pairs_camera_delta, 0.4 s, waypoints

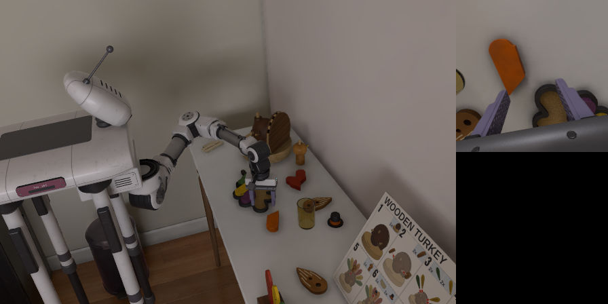R 132 188 1701, 11 85 52, -97 -1 23, 66. Base. Camera 1144, -12 -84 -52

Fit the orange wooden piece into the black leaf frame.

position x=+28 y=+40 z=-26 rotation rx=-0.4 ry=-3.3 rz=-2.2 | base forward=+0 left=+0 turn_left=+0.0
